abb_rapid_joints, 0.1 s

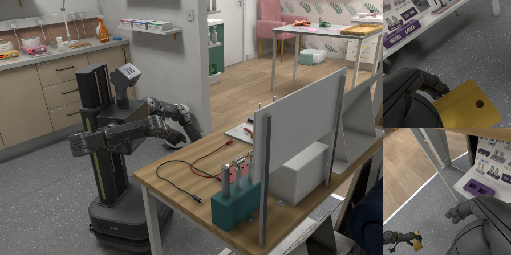R joints -22 114 39 111 149 -59 48, 416 -182 820, -40 77 -49, 87 16 -46, 81, tips 13 -9 104, 20 87 105, 5 87 105, -8 34 55, -18 33 50. L joints 32 62 -83 78 141 -25 -78, 374 303 247, -17 -20 -97, -72 69 -1, 50, tips 13 -6 105, 20 -68 105, 5 -68 105, -8 -36 47, -18 -35 43. Torso joints 323. Base. Camera 958 -1411 1495, -31 85 -43, 95 32 -6
T_ROB_R: MoveAbsJ [-22.1,113.7,38.9,111.1,149.0,-59.0,48.1], vmax, fine, tool0;
T_ROB_R: g_MoveTo 80.6;
T_ROB_R: Set_thumb [12.8,-8.6,103.7];
T_ROB_R: Set_index [19.7,86.7,105.1];
T_ROB_R: Set_middle [5.2,87.5,105.2];
T_ROB_R: Set_ring [-8.3,33.6,55.3];
T_ROB_R: Set_little [-18.3,33.0,50.3];
T_ROB_L: MoveAbsJ [32.1,61.6,-83.5,77.9,140.6,-24.6,-78.4], vmax, fine, tool0;
T_ROB_L: g_MoveTo 49.7;
T_ROB_L: Set_thumb [12.8,-6.2,104.9];
T_ROB_L: Set_index [19.9,-68.5,105.4];
T_ROB_L: Set_middle [4.9,-68.5,105.4];
T_ROB_L: Set_ring [-8.1,-35.6,47.0];
T_ROB_L: Set_little [-18.4,-34.8,42.8];
Set_torso [322.7];
Set_base [0.0,0.0,0.0];

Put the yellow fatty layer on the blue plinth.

T_ROB_R: MoveAbsJ [-21.8,113.9,39.0,110.8,149.2,-59.3,48.2], vmax, fine, tool0;
T_ROB_R: Set_thumb [12.6,-9.6,104.2];
T_ROB_R: Set_index [19.7,86.8,105.4];
T_ROB_R: Set_middle [5.2,87.6,105.3];
T_ROB_R: Set_ring [-8.6,34.3,55.4];
T_ROB_R: Set_little [-18.2,33.0,50.2];
T_ROB_L: MoveAbsJ [32.5,62.3,-83.8,78.9,140.0,-24.4,-77.5], vmax, fine, tool0;
T_ROB_L: g_MoveTo 35.2;
T_ROB_L: Set_thumb [15.1,-44.9,95.0];
T_ROB_L: Set_index [17.8,-48.8,101.6];
T_ROB_L: Set_middle [4.5,-47.7,99.4];
T_ROB_L: Set_ring [-8.2,-35.4,46.9];
T_ROB_L: Set_little [-18.2,-34.8,42.7];
Set_torso [349.0];
Set_base [0.1,0.0,0.0];
